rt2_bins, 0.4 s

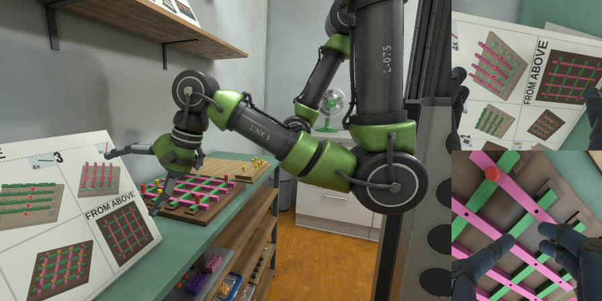R 584 -95 86, -4 -2 -100, -66 -75 4, 26, tips 0 -22 146, 12 21 147, -12 21 147. L 471 302 167, 81 17 -56, -55 -12 -83, 126, tips 0 75 145, 12 -74 147, -12 -74 147. Base. Camera 101 659 336, 40 -89 -21, -91 -41 0

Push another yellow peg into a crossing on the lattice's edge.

0 88 66 128 130 123 128 201 128 128 128 128 128 128 128 128 128 128 128 128 128 128 128 0 128 128 128 128 128 128 128 128 128 128 128 128
